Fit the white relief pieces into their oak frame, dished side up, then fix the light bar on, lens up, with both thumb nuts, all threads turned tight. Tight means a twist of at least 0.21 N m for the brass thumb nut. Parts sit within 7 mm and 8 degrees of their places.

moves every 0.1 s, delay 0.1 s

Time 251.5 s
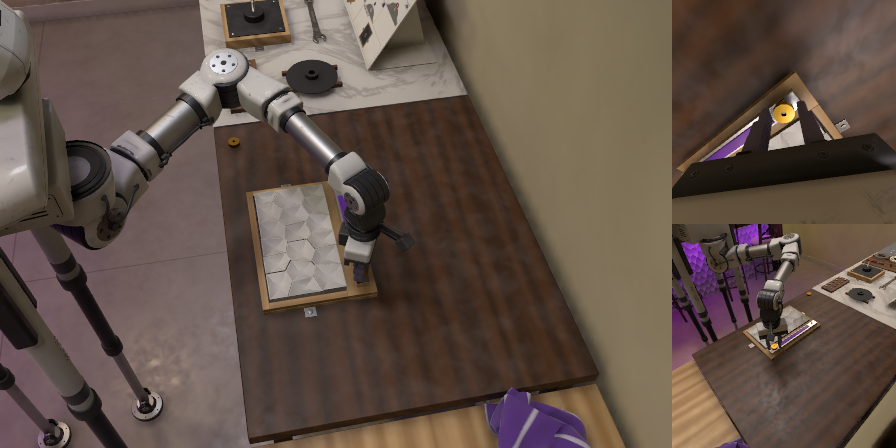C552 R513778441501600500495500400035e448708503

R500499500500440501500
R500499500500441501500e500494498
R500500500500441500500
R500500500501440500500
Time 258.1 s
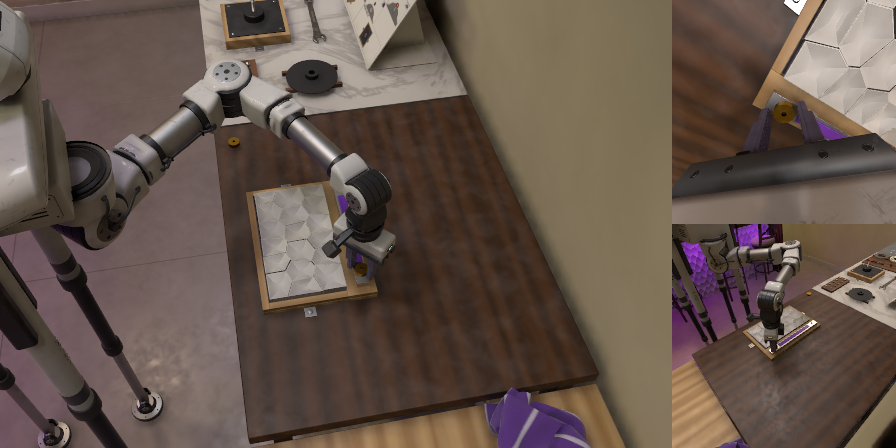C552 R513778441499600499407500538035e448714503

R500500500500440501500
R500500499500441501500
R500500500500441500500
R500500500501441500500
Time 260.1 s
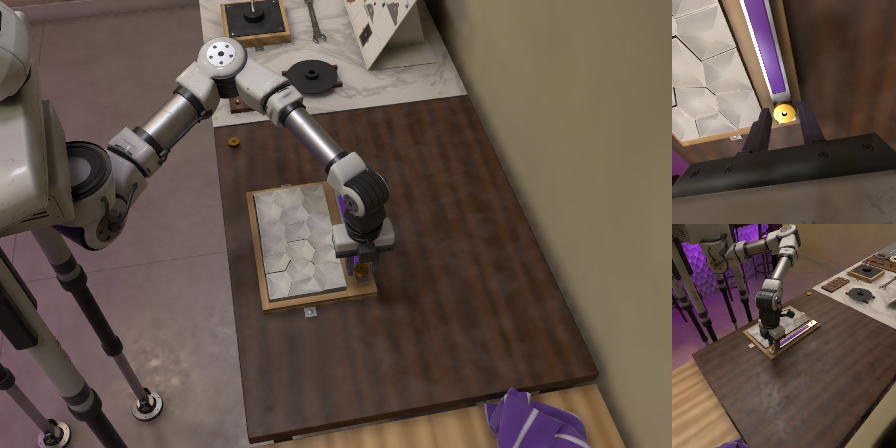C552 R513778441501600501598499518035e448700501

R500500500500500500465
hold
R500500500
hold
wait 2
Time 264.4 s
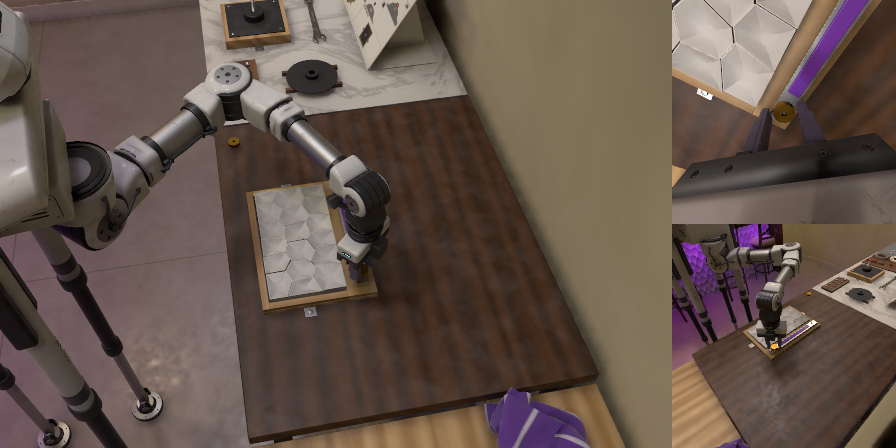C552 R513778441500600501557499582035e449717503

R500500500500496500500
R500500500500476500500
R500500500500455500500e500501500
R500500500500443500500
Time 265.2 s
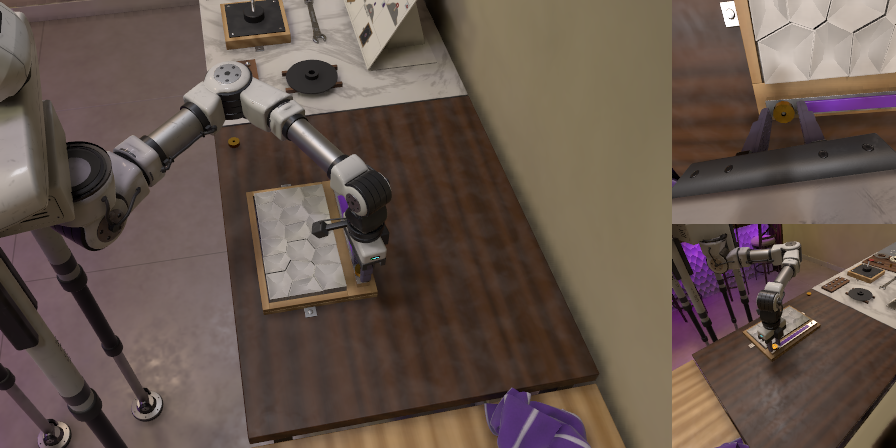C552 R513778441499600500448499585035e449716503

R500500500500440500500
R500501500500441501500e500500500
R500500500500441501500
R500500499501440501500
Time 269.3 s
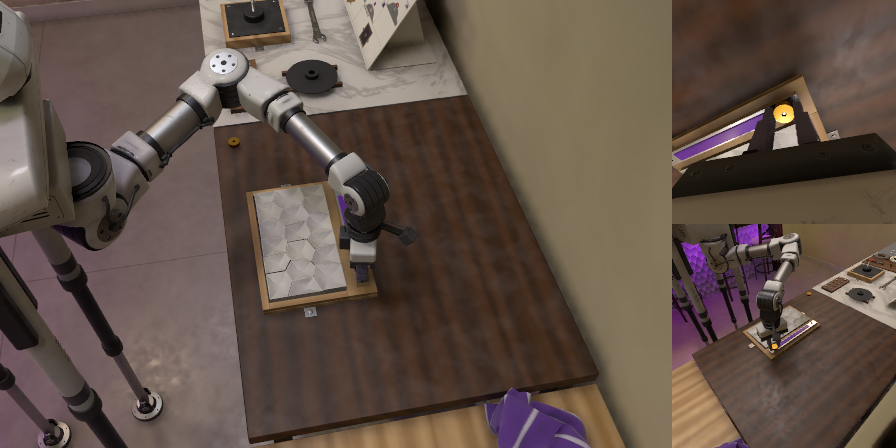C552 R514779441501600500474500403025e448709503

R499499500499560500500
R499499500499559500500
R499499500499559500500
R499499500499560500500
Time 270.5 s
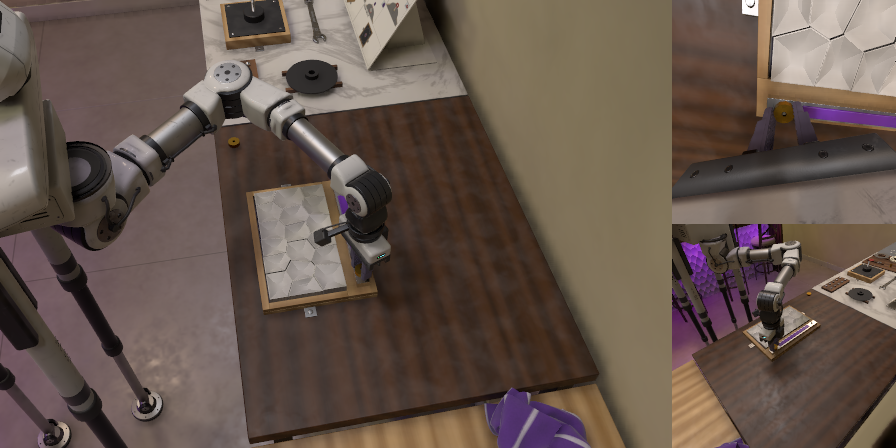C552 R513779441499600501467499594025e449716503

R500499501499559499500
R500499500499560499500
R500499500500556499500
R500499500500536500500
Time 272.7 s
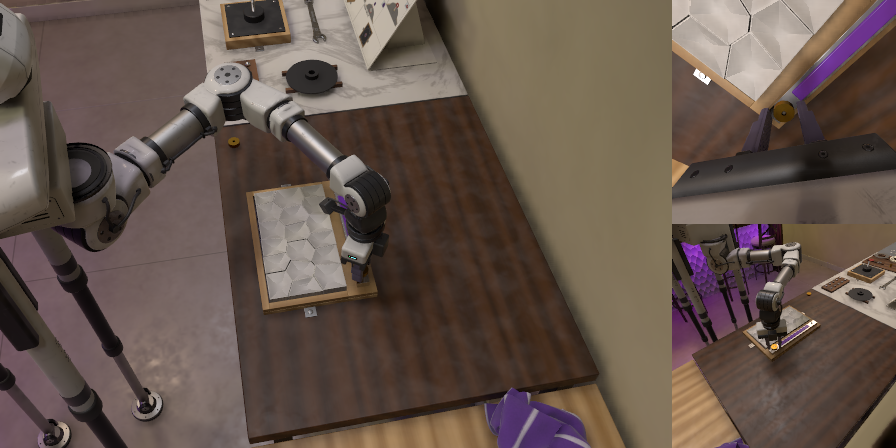C552 R513778441499600501519499598035e449717503

R499500500500440501500
R500500500500439501500
R500500500501439500500
R500500500501440500500e500500500
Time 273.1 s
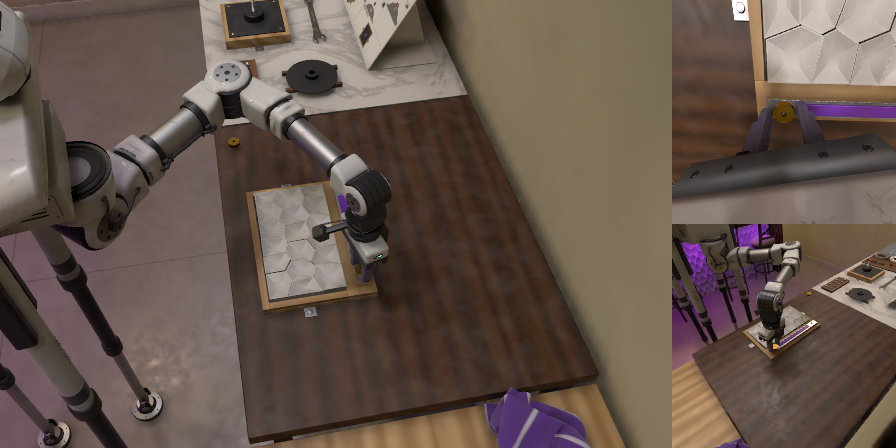C552 R513778441499600500438499578035e449715503

R500500500500440500500
R500500500500440500500
R500500500500440501500
R500500499500440501500
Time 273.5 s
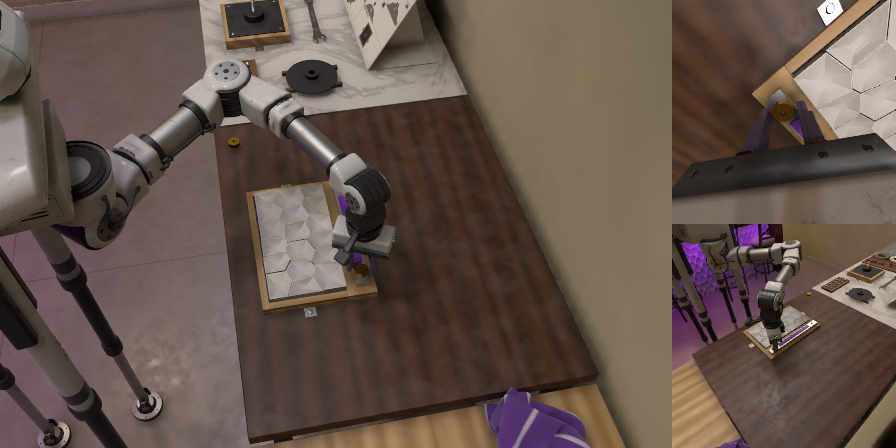C552 R513778441499600500400499505035e448714503

R500500500500440500500
R500500500500440500500
R500500500500440500500
R500500499500440501500
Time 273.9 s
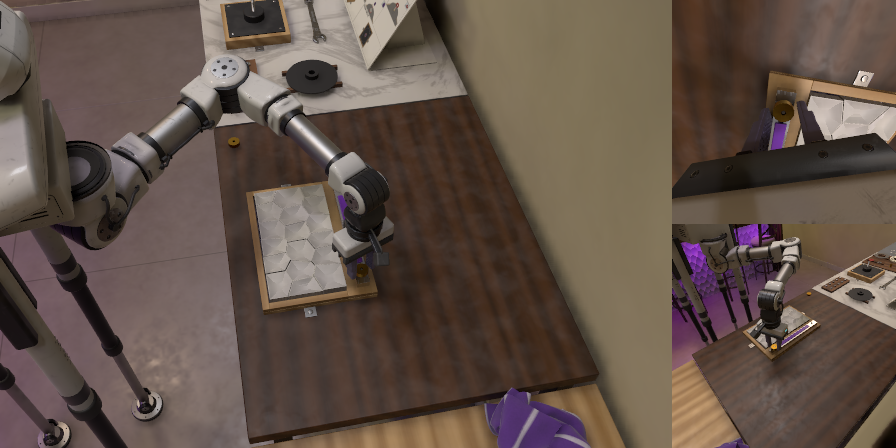C552 R513778441500600499431499428035e448712503

R500500500500440501500
R501500500501439501500
R500500500501439500500
R500500500500440500500
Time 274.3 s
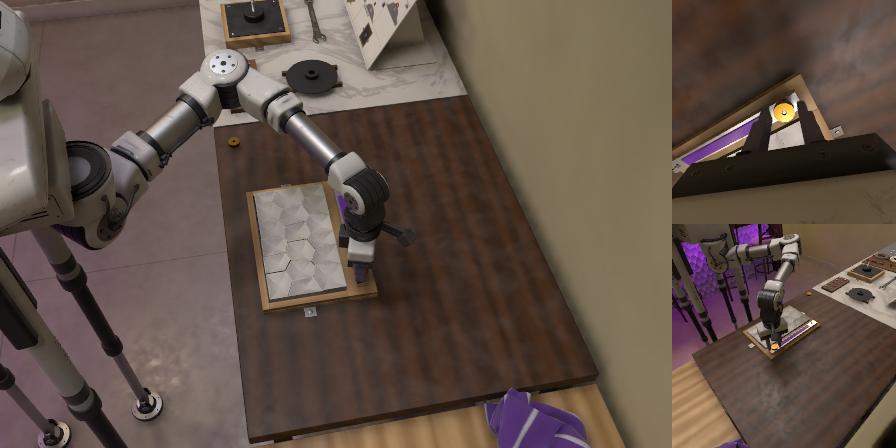C552 R513778441501600500510500400035e448708503

R500500501500440500500e499494499
R500500501500440501500
R500500499500453501500
R500499500500475500500
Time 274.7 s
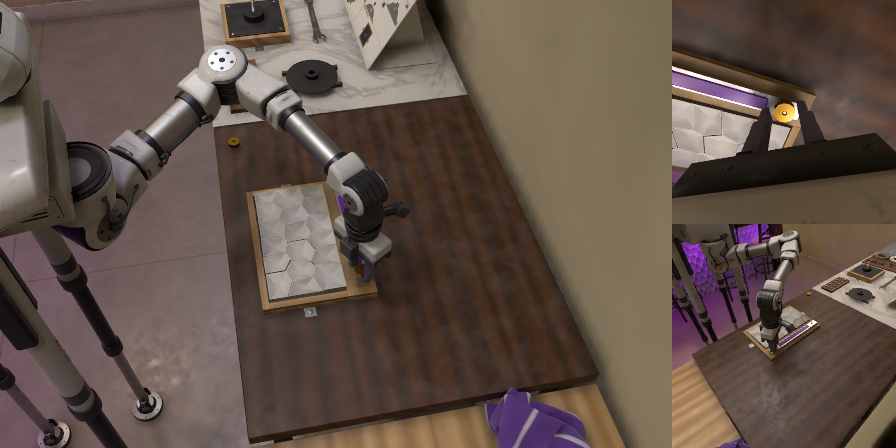C552 R513779441501600500578499437035e448705502

hold
hold
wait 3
R501501500
hold
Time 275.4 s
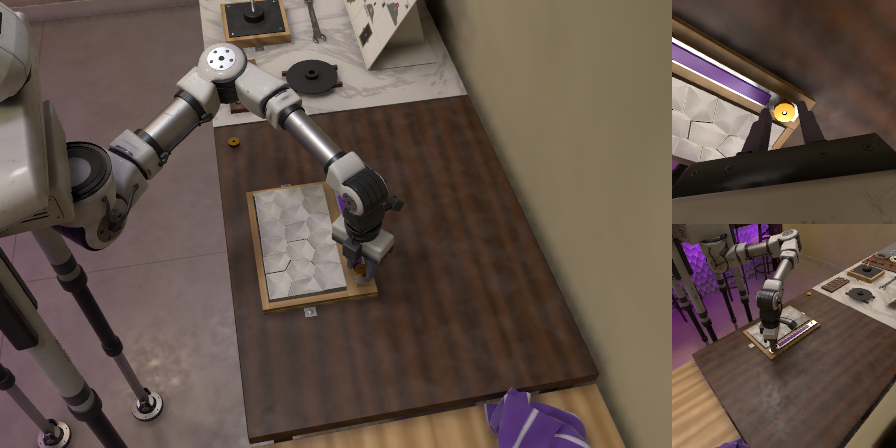C552 R513778441501600500582499442035e448705502

hold
hold
R499500500500500500492
hold
R500500500
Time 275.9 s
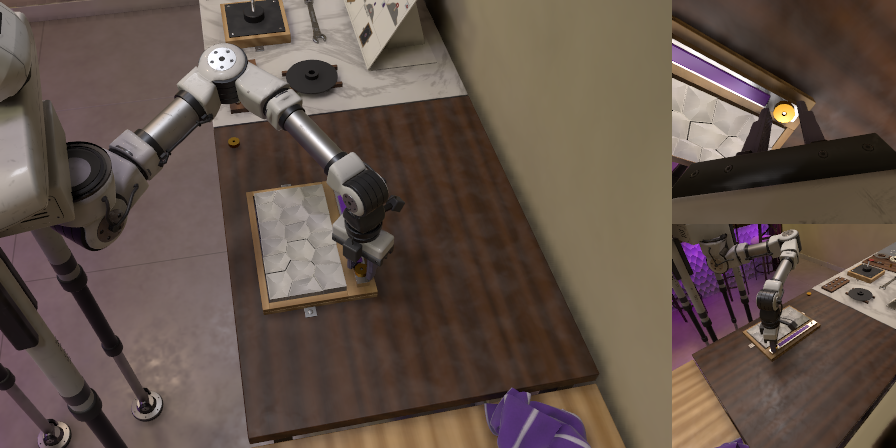C552 R513779441501600500582499442035e448705502

hold
hold
R500500500500500500492
hold
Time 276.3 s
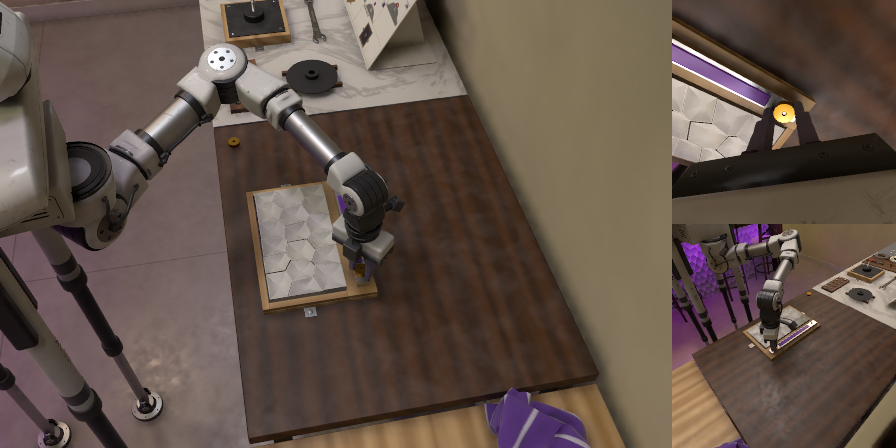C552 R513779441501600500582499442026e448705502

hold
R500500500500513500500
R500500500500537500492
R500500500500555500500
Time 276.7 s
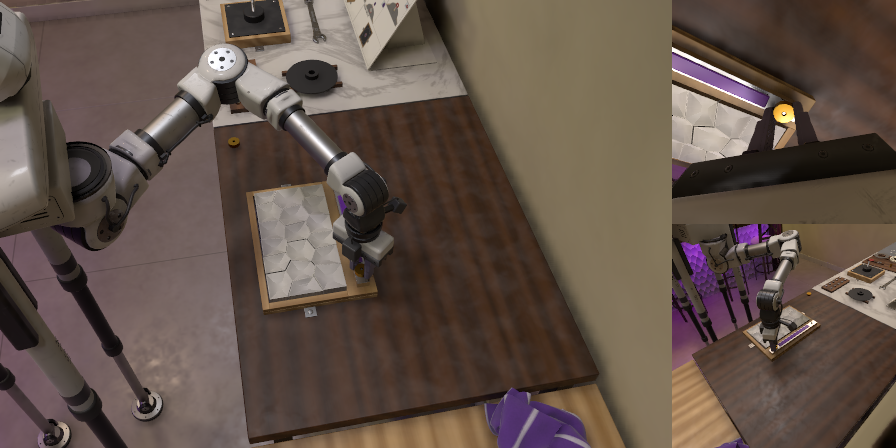C552 R513779441501600500566499425025e448706502

R500500500500562499500
R500500500500563499500
R500500500500563499500
R500500500499563499500
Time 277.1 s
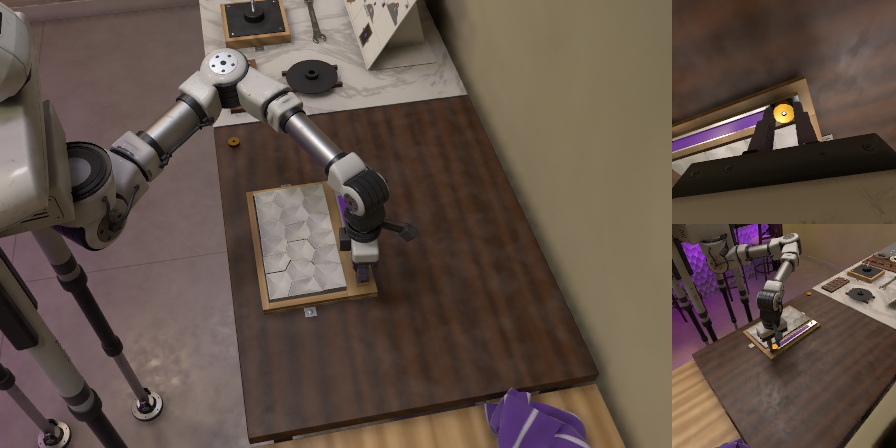C552 R513779441500600500484500401025e448709503

R500500499499563499500
R500500500499563499500
R500500500499563500500
R499500500499563500500
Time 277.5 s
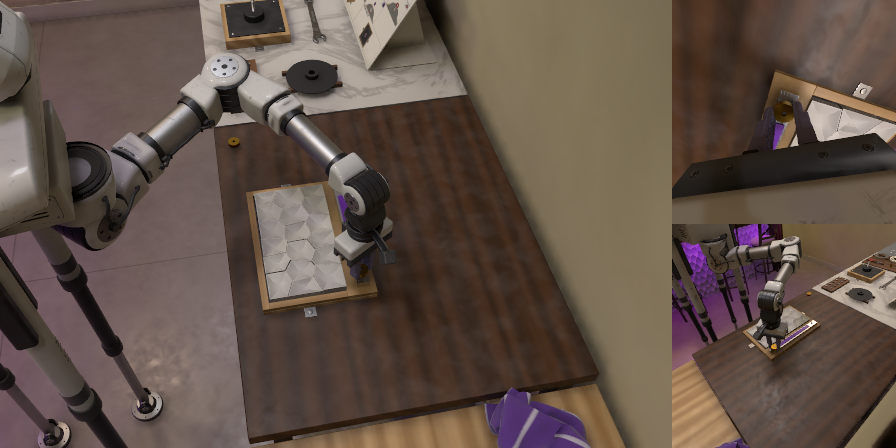C552 R513779441500600499413499450025e448712503

R499500500499563500500
R499500500499563500500
R499500500499563499500
R499500500499558499500
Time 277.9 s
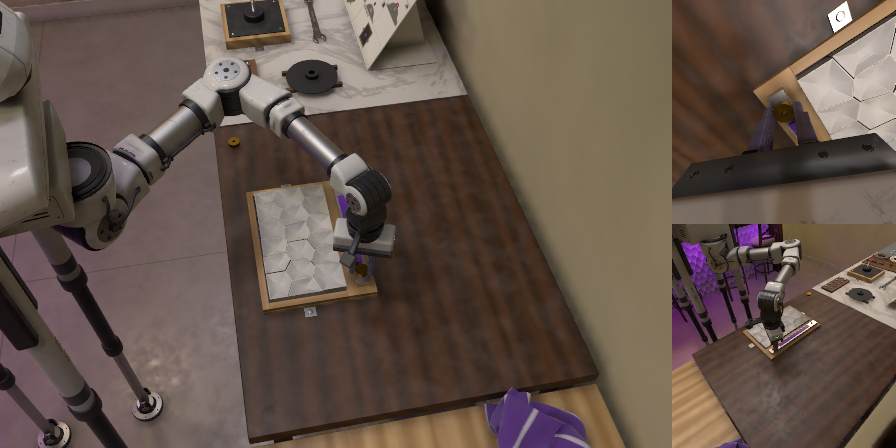C552 R513779441499600500407499537025e448714503

R499500500500548500500
R499500500500540500500
R499500500500538500500
R499500500500538500500
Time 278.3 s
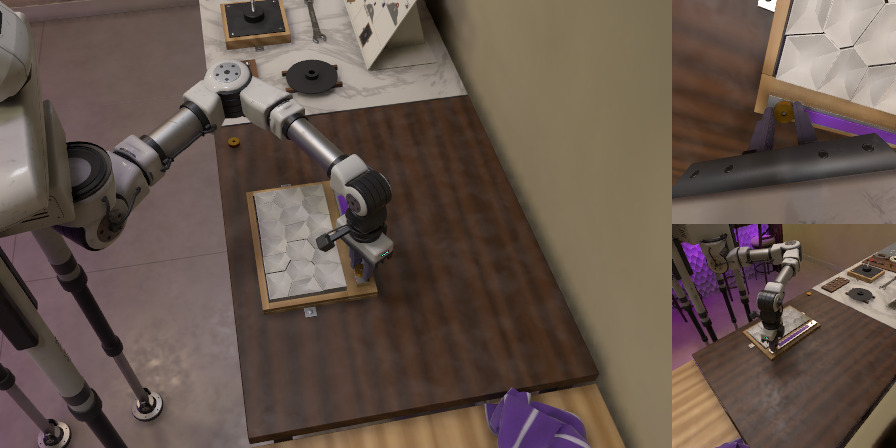C552 R513779441499600500445499583026e449716503

R500500500500538500500
R500500500500538500492
R500500500500538499500
R500500500500531499500
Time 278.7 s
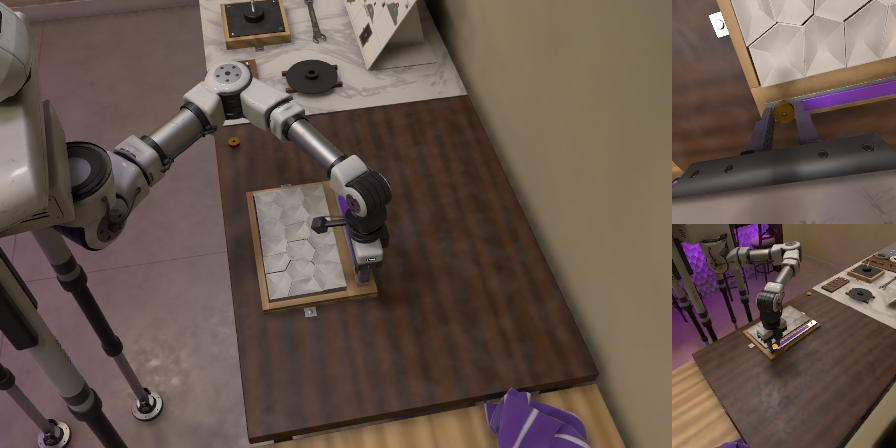C552 R513779441499600501494499600027e449716503

R500500500500516500500
hold
hold
R500500500500500500500
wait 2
R500500500500500500516
hold
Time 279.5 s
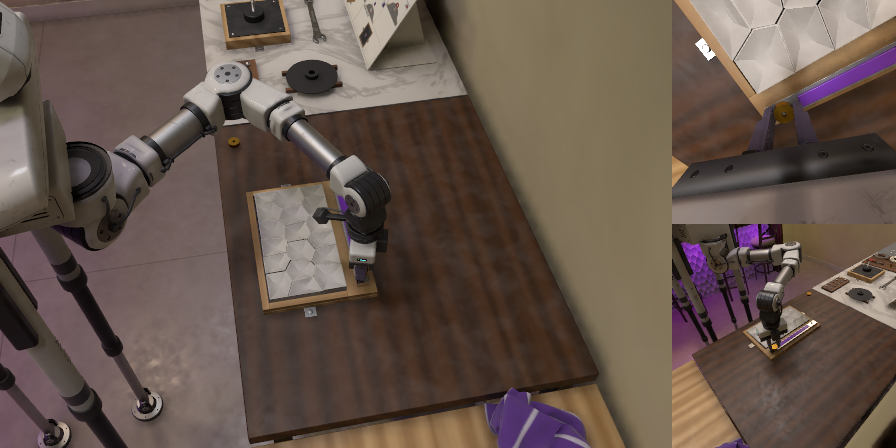C552 R513779441499600501509499600026e449716503

hold
hold
hold
hold
R500496500
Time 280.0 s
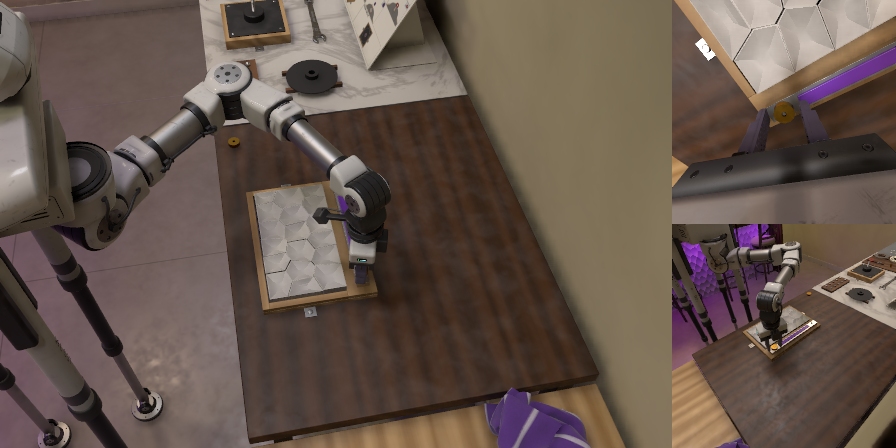C552 R513779441499600501509499600042e449716503

R500491500
R499487502500497500500
R496487506500493500500
R490492513500483500500e486498510
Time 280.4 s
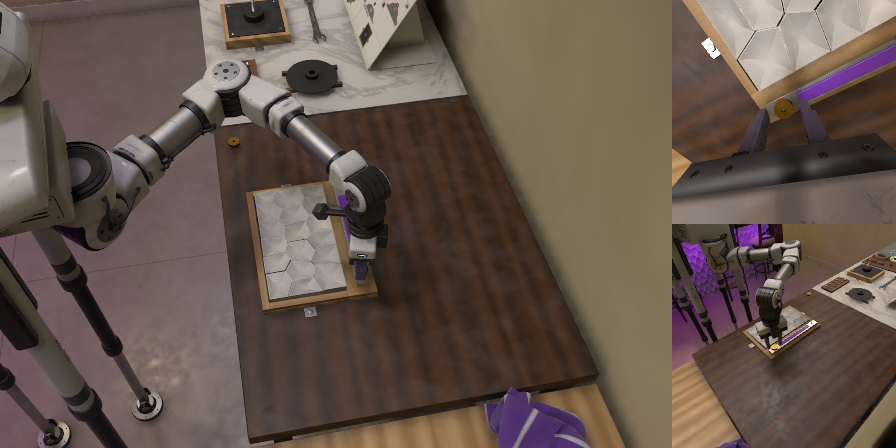C552 R513774442499600501504499600042e448714504

R484496521500473500500
R478499530500462500500
R473500535500456501500
R471500537500453501500
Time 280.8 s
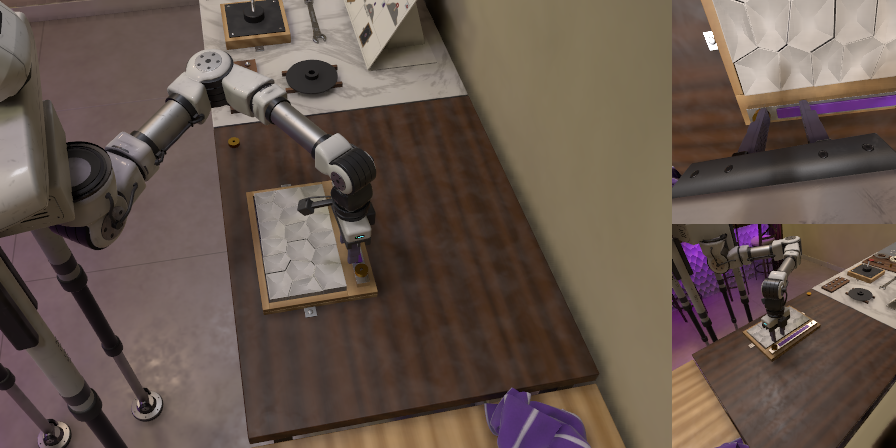C552 R504773453499600500456499590042e436713511

R471500538500452501500
R471500538500451500500
R471500538500451500500
R471500537500451501500
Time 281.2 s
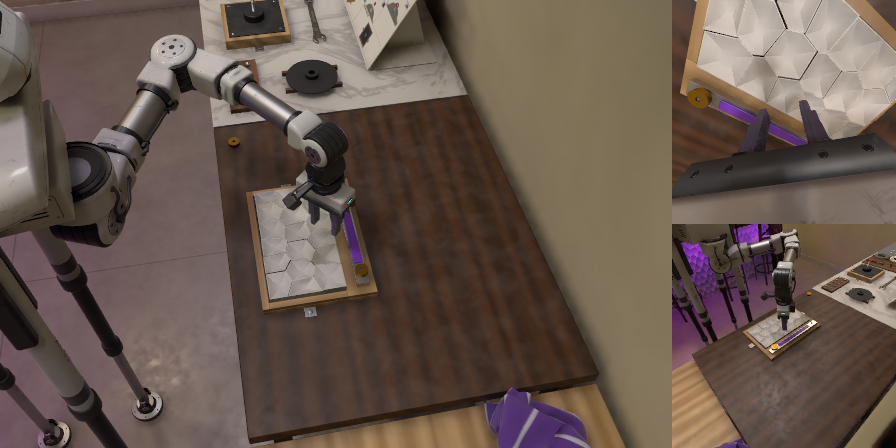C552 R492773469500600500409500541042e417711518

R472500538500451501500e455496508
R472500538500451501500e455498506
R472500538500451500500
R471500537500452500500
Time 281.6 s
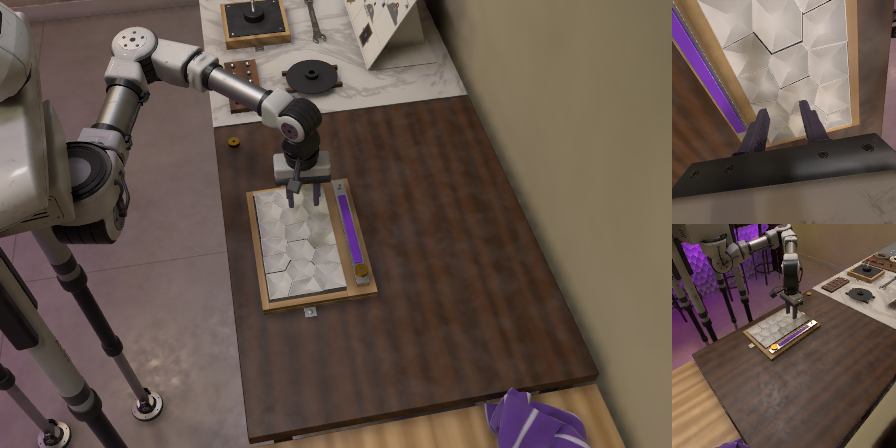C552 R480773485500600499404500472042e397709521

R471500538500452501500
R471500538500451501500
R472500538500451501500
R472500538500451500500
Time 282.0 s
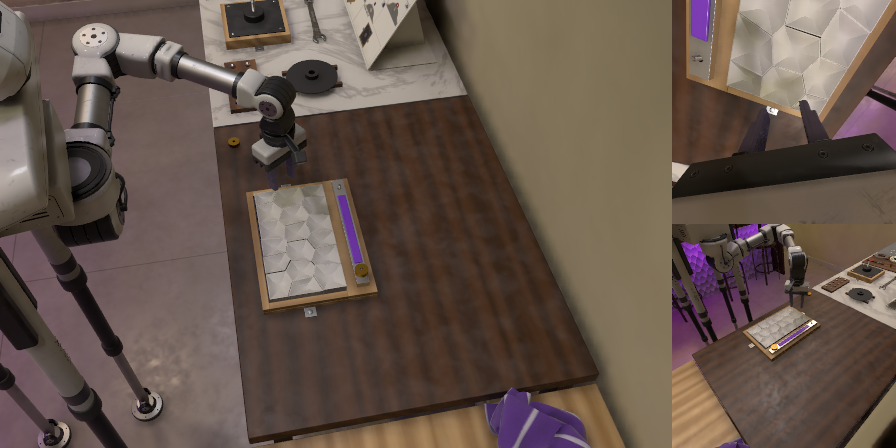C552 R468773500500600499444499417042e380706520

R472500538500452500500
R471500538500452501500
R471500538500452501500
R472500539501451501500
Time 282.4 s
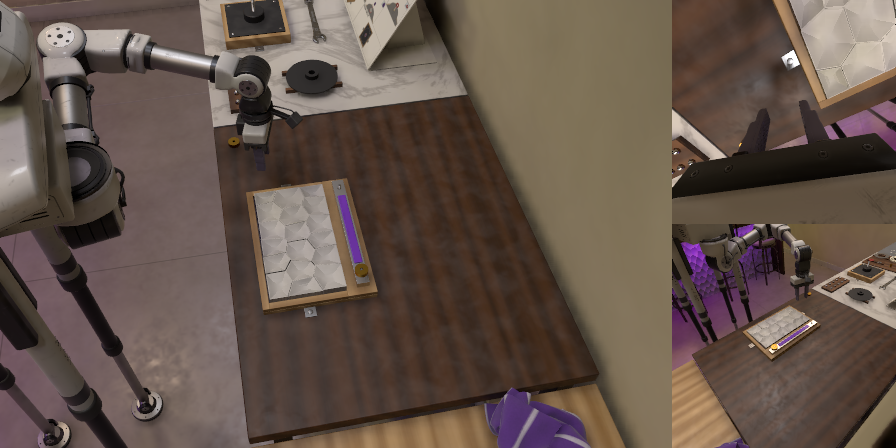C552 R456773516501600499510499400042e366704516

R471500538501451500500e476498490
R471502538500452500500e477499490
R472505537500453500500
R476509533500459501500
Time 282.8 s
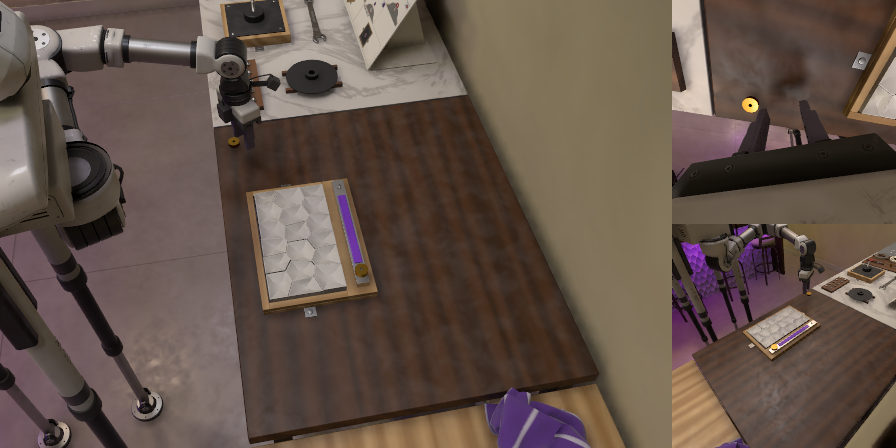C552 R444774532501600500571499430042e356702512

R481512526500467501500
R488512517500478500500
R493510509501488500500
R497506503
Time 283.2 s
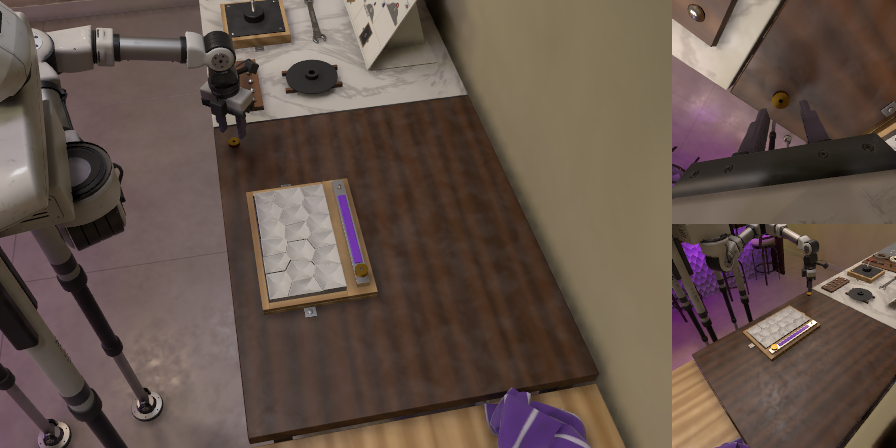C552 R438779540501600501591500458042e354703511

R499503500
hold
hold
R501505500
R501510501
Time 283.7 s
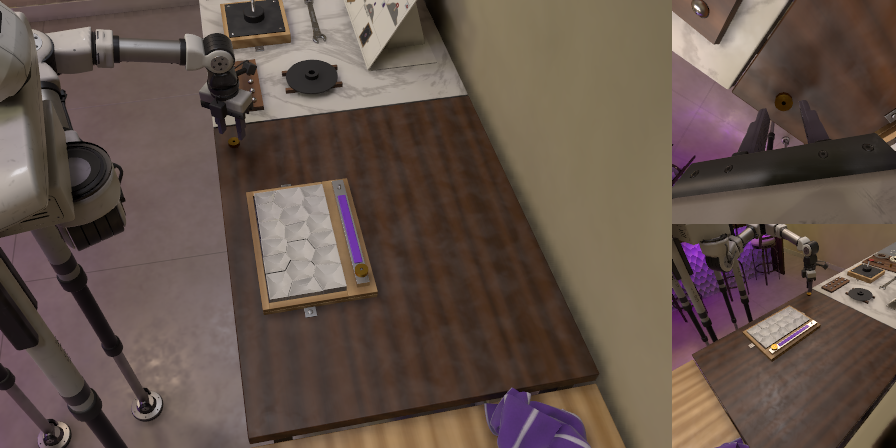C552 R438780540501600501591500459042e354704511

R501515501
R500516501
R500515500
R500511500
